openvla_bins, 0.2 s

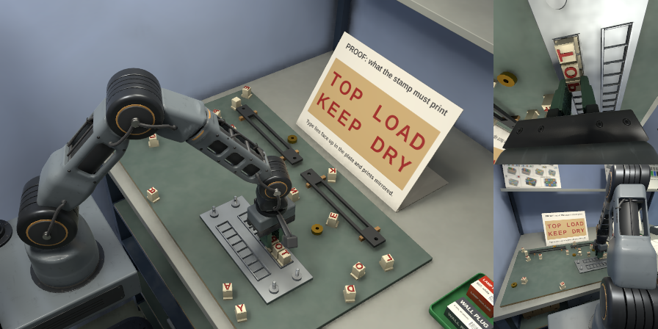R 55 165 1304, 1 73 68, -84 37 -39, 19. Base. Camera 1070, 0 -73 -69

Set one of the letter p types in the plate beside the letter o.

128 129 130 128 128 128 0 128 128 128
